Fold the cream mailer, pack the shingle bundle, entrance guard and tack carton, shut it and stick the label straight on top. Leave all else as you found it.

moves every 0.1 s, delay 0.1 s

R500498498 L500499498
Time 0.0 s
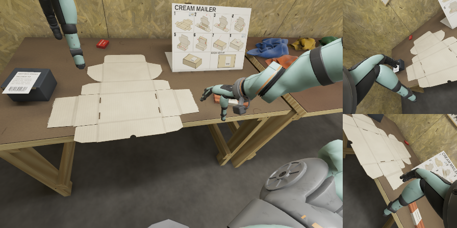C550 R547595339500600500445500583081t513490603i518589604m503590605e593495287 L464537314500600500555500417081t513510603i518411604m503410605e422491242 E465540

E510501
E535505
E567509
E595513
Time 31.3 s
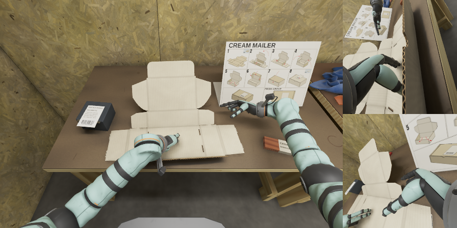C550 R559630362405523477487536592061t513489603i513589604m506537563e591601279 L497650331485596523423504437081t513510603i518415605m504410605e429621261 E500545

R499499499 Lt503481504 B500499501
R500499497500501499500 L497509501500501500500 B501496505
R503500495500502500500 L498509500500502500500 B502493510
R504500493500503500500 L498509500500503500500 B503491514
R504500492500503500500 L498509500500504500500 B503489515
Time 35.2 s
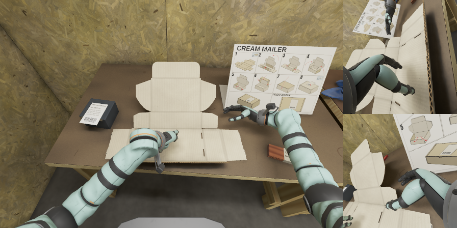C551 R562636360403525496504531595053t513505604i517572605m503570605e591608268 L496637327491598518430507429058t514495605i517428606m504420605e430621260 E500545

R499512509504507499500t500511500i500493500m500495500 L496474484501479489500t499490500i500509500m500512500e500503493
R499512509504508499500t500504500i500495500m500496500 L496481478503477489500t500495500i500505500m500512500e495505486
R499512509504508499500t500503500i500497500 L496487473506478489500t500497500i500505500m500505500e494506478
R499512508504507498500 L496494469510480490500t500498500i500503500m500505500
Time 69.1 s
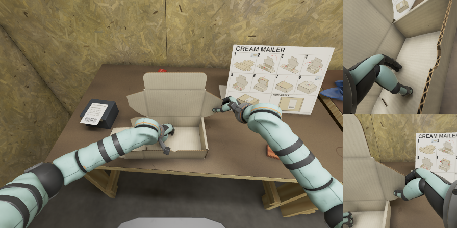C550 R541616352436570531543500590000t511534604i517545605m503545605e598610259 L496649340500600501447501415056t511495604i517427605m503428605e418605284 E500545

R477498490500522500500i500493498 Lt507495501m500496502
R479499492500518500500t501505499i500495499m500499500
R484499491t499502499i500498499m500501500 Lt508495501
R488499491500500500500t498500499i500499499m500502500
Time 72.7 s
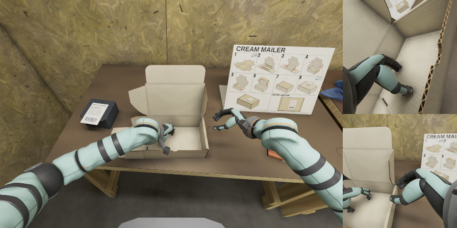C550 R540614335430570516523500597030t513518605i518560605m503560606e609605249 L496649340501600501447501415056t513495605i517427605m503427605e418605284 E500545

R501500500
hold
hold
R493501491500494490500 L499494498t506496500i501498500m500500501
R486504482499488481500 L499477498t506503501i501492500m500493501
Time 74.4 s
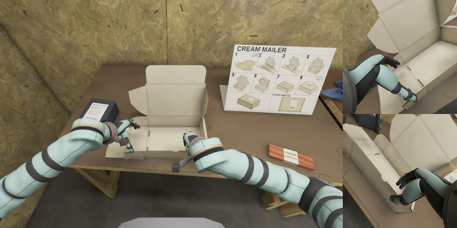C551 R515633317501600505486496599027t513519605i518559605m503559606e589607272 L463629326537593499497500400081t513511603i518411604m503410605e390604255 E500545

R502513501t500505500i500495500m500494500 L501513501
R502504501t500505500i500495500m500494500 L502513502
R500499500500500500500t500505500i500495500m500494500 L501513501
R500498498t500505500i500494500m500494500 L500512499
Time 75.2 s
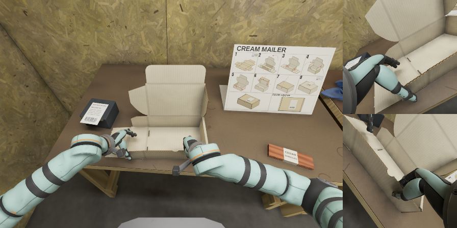C551 R515638317500600504486496599001t513531605i518546606m503544606e589607271 L462640327538593499498500400081t513510603i518411604m503410605e392607252 E500545

Rt500507498i500495498m500497498
Rt502519492i499487494m501493496
Rt504530483i498480489m501489494
Rt504532480i497478487m501488493
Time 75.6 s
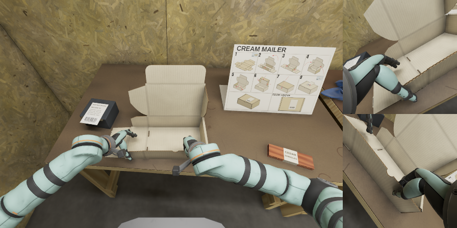C551 R515638317500600504486496599000t514533605i519544606m504543605e589607271 L462641326538593499498500400081t513511603i518411604m503410605e392607252 E500545

Rt503532481i497478487m501488493
R500498498
hold
Ri498478488
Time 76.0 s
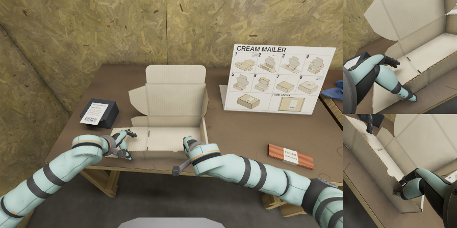C551 R515638317500600504486496599000t513534604i518544605m502542605e589607271 L462640326538593499498500400081t513511603i518411604m503410605e392607252 E500545

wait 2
R501503499
R500506499501500500500 L501499502
R500505499 L503499514
L506499527
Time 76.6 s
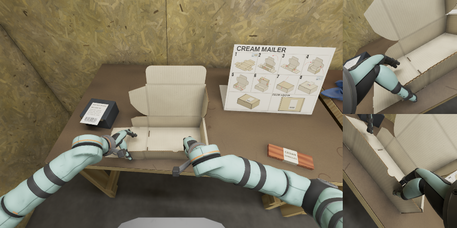C551 R515639317500600505486495599000t513534604i517544605m502542605e590608271 L462641327538593499498500400081t513511603i518411604m503410605e392607252 E500545

L513499529
L521499524
L527498516e522504522
L532498508t501498501
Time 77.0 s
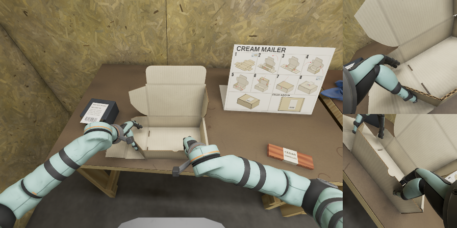C551 R515639318500600506486494599000t513534604i517544605m502542605e590608271 L468641339538593499498500400081t512512603i518411604m503410605e399608263 E500545

L533499500
L532500493t502497501
L530502486t503498501
L526504482
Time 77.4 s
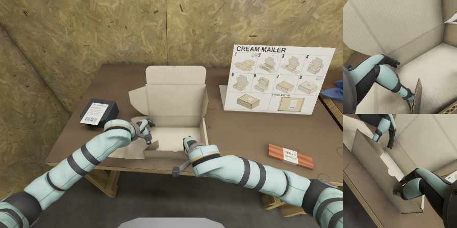C551 R515639318500600506486494599000t513534604i517544605m502542605e589608271 L484641338538593499498500400081t511509604i518411604m503410605e411613267 E500545

L515502487t503501500
L502499495t502501499
L482498505500499499500t502503499
L462497513500497497500t501504498
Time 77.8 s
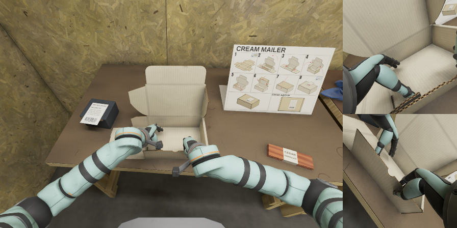C551 R515639318500600506486494599000t513534604i517544605m502542605e589608271 L488642334538593499498500400081t513507604i518411604m503410605e413615265 E500545

L447496510501495492500e460486485
L440496505501492486500t499502499
L443497506502489481500t498501500
L452499512503487479500
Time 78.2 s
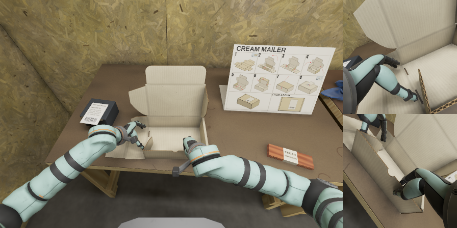C551 R515639318500600506486494599000t513534604i517544605m502542605e590608271 L465641339552585505508500400081t514511603i518411604m503410605e394608255 E500545

L472501523503489483500
L493502531503492488500
L516501523502495493500
L530500510501499498500
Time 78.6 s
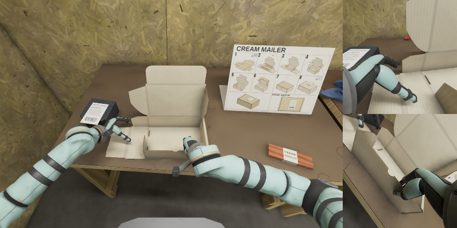C551 R515639318500600506486494599000t513534604i517544605m502542605e590608272 L455641349568571516522500402081t513511603i518411604m503410605e394608255 E500545

L519498495500511502500
Rt503532481i498478487 L501498484499522504500
L495498477499521505500
L500499474500514507500
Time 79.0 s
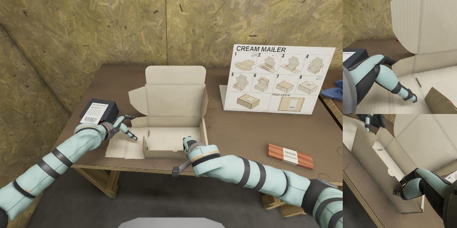C551 R515639318500600506486494599000t513534604i517544605m502542605e589608271 L462641348569572505507501400081t513511603i518411604m503410605e392604261 E500545

L515499479500507509500
L528499487499500510500
L534500494500497512500
L537500498500497513500
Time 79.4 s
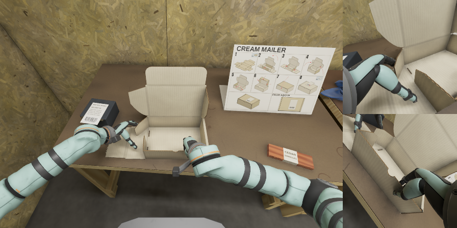C551 R515639318500600506486494599000t513534604i518544605m502542605e590608271 L467642339560580497496500400081t513511603i517410604m503410605e392604260 E500545

L538499500500499513500
L538499502500500513500
L534498506500500511500
L526498510501500507500t502500500
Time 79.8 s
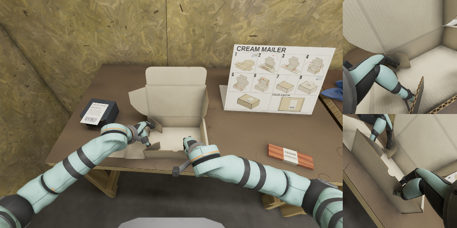C551 R515639318500600506486494599000t513534604i518544605m502542605e589608271 L484642339541591499498500400081t511511603i517412604m503410605e410611269 E500545

L514499508
L501498502t502500500
L482497493500499499500m501498499
L462496486500497498500m501498499
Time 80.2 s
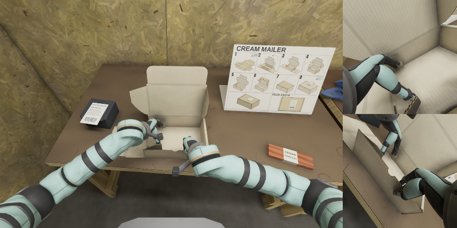C551 R515639318500600506486494599000t513534604i518544605m502542605e589608271 L488642341537593500498501400081t513510603i518411604m503412606e414611271 E500545

L447494485500493495500e457492469
L439494487501489492500
L437496487505486490500t500501500
L437499485508484490500t499501500
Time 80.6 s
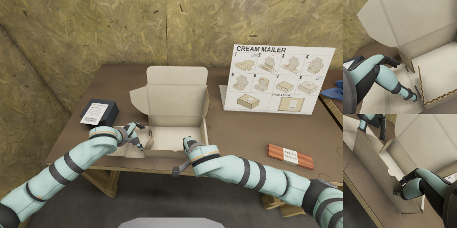C551 R515639318500600506486494599000t513534604i518544605m502542605e590608271 L467640336544590505509501400081t514510603i518411604m504410605e397609258 E500545

Rt502532482i498477487m503488494 L438501483510482490500t499500500
L438503481511480489500
L438505480512479489500
L443505481512481490500
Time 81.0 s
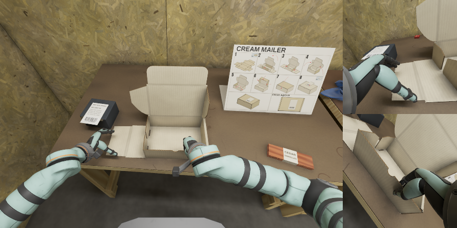C551 R515639318500600506486494599000t513534604i517544605m503542605e590608271 L440640330554579530536511407081t513510603i518411604m504410605e387606231 E500545

Rm501489494 L465503488508488495500
L488501496
hold
Rm499491496
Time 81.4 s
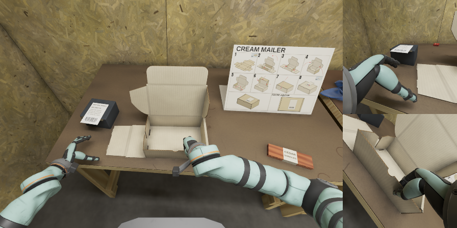C550 R515639318500600506486494599000t513534604i517544605m505542605e590608272 L423641326554569548553517417081t513510603i518411604m504410605e391607216 E500545

hold
hold
Rm502488493 L501499500
Rm503487492
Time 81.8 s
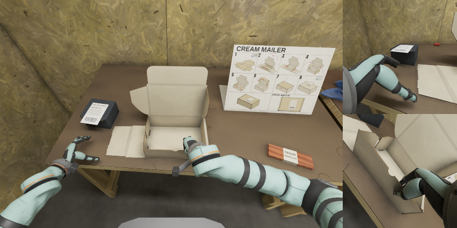C550 R515639318500600506486494599000t512534604i517544605m501542606e590608272 L423642326553570548553517417081t513510603i518411604m504410605e391608215 E500545

hold
Rm501489494
hold
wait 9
R501499501496501500500 L504503497502501500500
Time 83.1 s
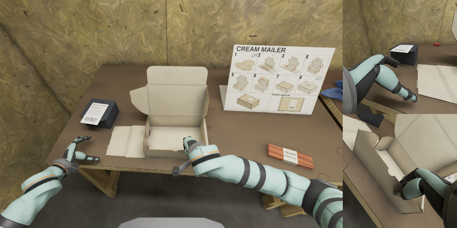C551 R515639318500600506486494599000t513534604i517544605m504542606e590608272 L424642326553570548553517417081t513510603i518411604m504410605e391608215 E500545

R502493503492502500500 L507508493504501501500
R505486504489501500500 L508509492505501501500
R507481504486500500500 L509508493504502501500
R507479505485499500500 L513504502
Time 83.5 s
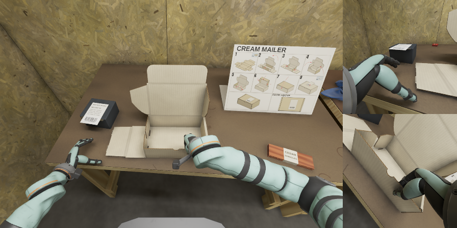C551 R516636318500600495488505599000t513534604i517544605m504542606e588607273 L426645324553568551552521417081t513510603i518411604m504410605e395610212 E500545

R507480505486499500500 L516500513501501500500
R504488503491499500500 L517499518
R501495500 L517499518
L518498517e511510519
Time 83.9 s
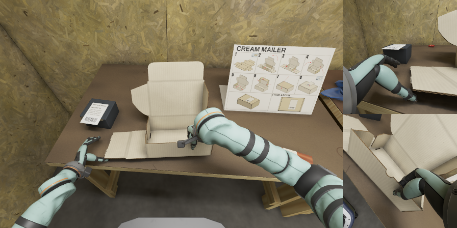C551 R519629320500597476487524596000t513534604i517543605m504542606e587603279 L432646328554567551551523417081t513510603i518411604m504410605e400614216 E500545

R501500497501501500500 L517497516e510509519
R501508493507501500500 L511496510e506506513
R500517488514500500500 L506494504e504503506
R499519486516499500500t504533481m500490494 Le503501502
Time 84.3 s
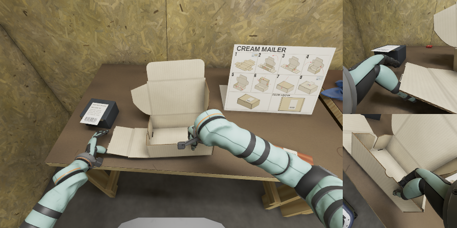C551 R519631318500599483488517598000t512533604i517543605m504542606e589606274 L439645335554567551550523417081t512510603i518411604m504410605e404618223 E500545

R499518486514499500500 Lt502500500
R499516490510500501500 L501499499
R499513494507500501500 Lt502501500
R500508497m498491495
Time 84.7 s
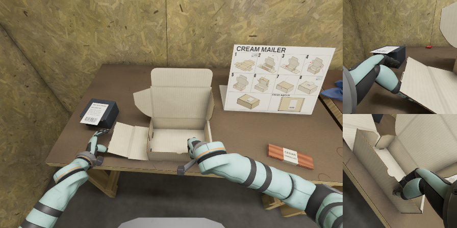C551 R519638315500600500487500599000t513533604i517543605m506542605e591609268 L439645335554567551550523417081t512510603i518411604m504410605e404618224 E500545

Rt504533481i498479488m499489493
hold
hold
L506485506497495495500
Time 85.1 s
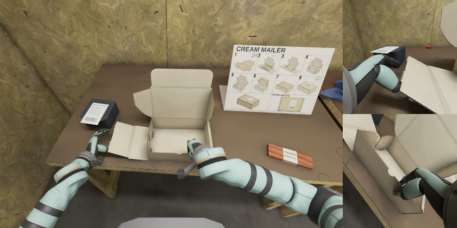C550 R519639315500600504487496599000t513534604i518543605m502541605e592609267 L439645336554567551550523417081t513511603i518411604m504410605e404618224 E500545

L512470511495491491500
L517466508494491491500t501499500e518510513
L521467503493492493500
L526469500493493495500
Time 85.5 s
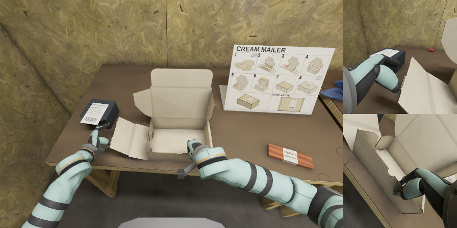C551 R519639315500600504487496599000t513534604i518543605m502541604e592609267 L444634338556564552561510422081t513510603i518411604m504410605e412622229 E500545

L529472500494495498500t502499500
L531476500493496501500e531508522
L532480500493497503500t501492503i500503501m500504501e522503528
L532485501492498506500t500490502i500505501m500506501e515500532
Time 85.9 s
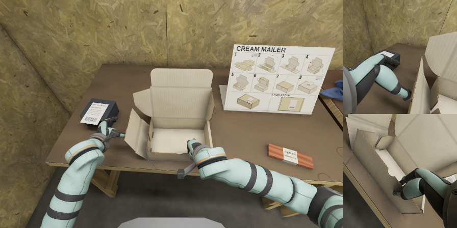C550 R518639315500600504487496599000t513534604i518543605m502541604e592609267 L457623338553569550567501426081t513508603i518411604m504410605e425625238 E500545

L532489501491499508500t500492501e515498535
L532494501490499509500t501497500i500505500m500504500e519496535
L532499501489498510500t501499500i500505500m499504500e523495533
L529506501488497512500t501498500m499504500e524494530
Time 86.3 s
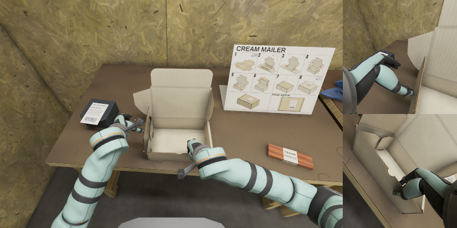C550 R519639315500600504487496599000t513534604i518543605m502541604e592609267 L471620338543581541569500428070t512499605i518418605m504416606e434624253 E500545

L526513501488496512500i500504500m500504500e524493526
L522520501487495512500i500504500m500504500e526493520
L517525501486495513500t502498500i500504500m500504500e529493514
L511527500485494513500i500504500m500504500e525493513
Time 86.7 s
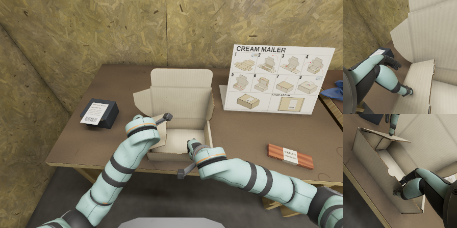C550 R518639315500600504487496599000t513534604i518543605m502541604e592609267 L480626338527592529573500432062t511497605i518423605m503421606e442622261 E500545

L505528499487492512500i500504500m500505500e517493513
L496526498494488511500t501498500i500499500m500505500e508496507
L491522496500485508500m500505500e502499502
L488520495504484503500t499500500i500499500m500505500e496501499
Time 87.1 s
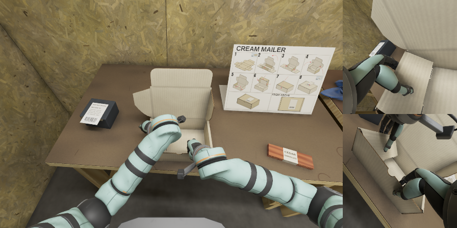C551 R518639315500600504487496599000t513534604i518543605m502541604e591609267 L482638337506599514581504442057t513496605i518426605m503426606e450619265 E500545

L488517496506484499500t499503500m500505500e494502498
L493510497504489499500i500499500m500505500e496501498
Li500499500m500506500
Lt499501500m500506500
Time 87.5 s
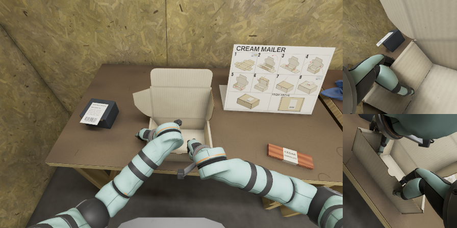C551 R518639315500600504487496599000t513534604i518543605m502541604e591609267 L478645336500598521592508461058t514499605i518425605m503432606e449619265 E500545

Lm500506500
Lt499501500m500506500
Lm500506500
Lt499500500m500506500
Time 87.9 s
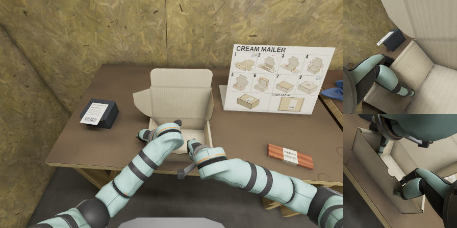C551 R518639315500600504487496599000t513534604i518543605m502541604e591609267 L478645336500598521592508462057t514501605i518424605m503439606e449619265 E500545

Lt499500500m500506500
Lt499500500m500506500
Lm500506500
Lt499500500m500506500
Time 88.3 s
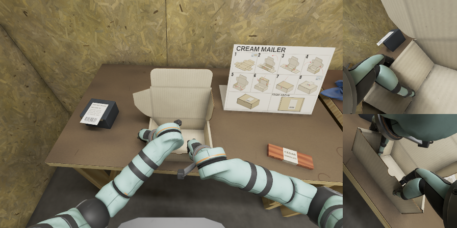C551 R518639315500600504487496599000t513534604i518543605m502541604e591609267 L478645336500598521592508462054t513502605i518424605m503448606e449619265 E500545

Lm500506499
Lm500506499
Lm500506500
Lt499493501i500504500m500501499
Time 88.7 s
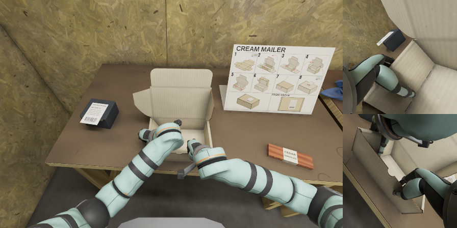C551 R518639315500600504487496599000t513534604i518543605m502541604e591609267 L478645336500598521592508462051t513503604i518424605m503455605e449619265 E500545

Lt500478501i500513500m500504497
Lt501464497i499521498m501507494
Lt502464495i499520497m501508495
Lt502470493i500517496m501513494
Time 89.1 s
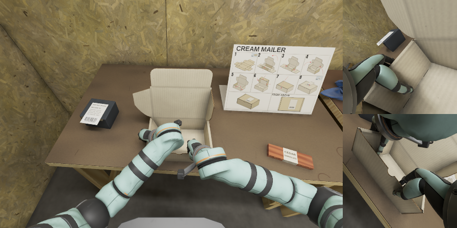C551 R518639315500600504487496599000t513534604i518543605m502541604e591609267 L478645336500598521592508461029t513490606i517440605m504457604e449619265 E500545

Lt502466489i500515495m501519492
Li500512496m501520492
Lt501467488i500511496m502520490
Li500510496m503519489
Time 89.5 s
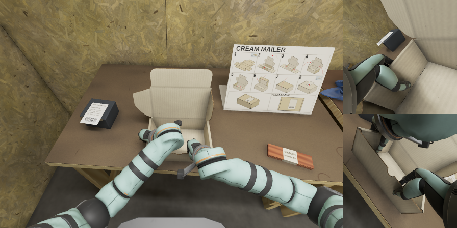C551 R518639315500600504487496599000t513534604i518543605m502541604e591609267 L477645336500598521592508461010t514479604i517454601m503460605e448619265 E500545

Lt501477491i500509497
Li499509497m502517489
Lm502517488
Li499509496
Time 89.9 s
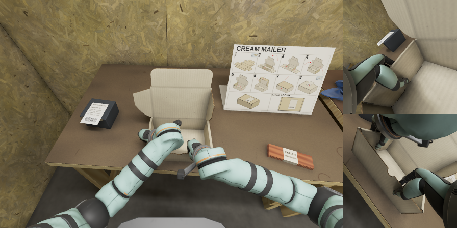C551 R518639315500600504487496599000t513534604i518543605m502541604e592609267 L477645336500598521592508461003t514474603i517456602m503462605e448619265 E500545

hold
L501500499500500499500
hold
Lm502518487
R500506498t502519491i499488494m502494497 Lt499482494i500506498m501513492
R500505498t500502500i500499500m500499500 Lt499487496i501503499m501511493
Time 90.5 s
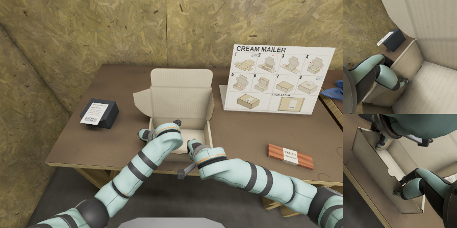C551 R519639315500600504487496599000t513534604i518543605m502541604e592609267 L477645336500598521592508461003t514475603i516456602m504462605e448619265 E500545

R500504498t500499500i499501500m500501500 L502501499t498490497i501501499
R499502498t499499500i498501500m499502500 Lt498492498i501500500m501510494
R500499499t500499499i499502499m500502499 L501502499t498493498i500499500
R500497499t500498499i500502499m500503499 Li500499501
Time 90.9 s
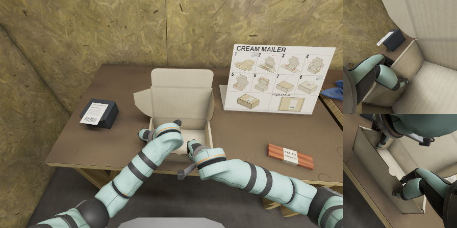C551 R518639314500600503487497599001t513531605i518545606m501543605e591609266 L477645335500598521592508461005t514475603i518455602m504461605e448619264 E500545

R503489500500502503500t500493499i500508499m500510500 L501502498502500500500t498494499m501510494
R511473504498505509500t500488500i499514500m500513501e512492500 L501502498506500500500i500499501
R514461512496504511500m500514501e517484508 L501502498509500500500t498496499i500499500m501510493
R510457523497496506500m502509501 L501503498510500499500m501510494
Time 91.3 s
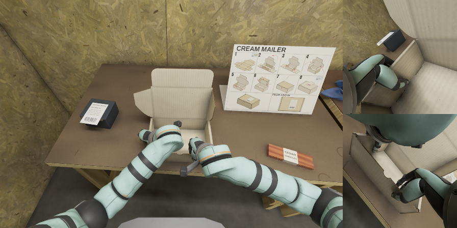C551 R521634315494600502491498600014t513525604i518553605m501551604e594608266 L478645335500597525592510462006t514476604i518454603m504462605e447620264 E500545

R501459533498487500500 L500503498508500499500
R491463539499479495500t499499500 L500502499504500500500
R481469539499475492500 Lm501510494
R470477535498473491500
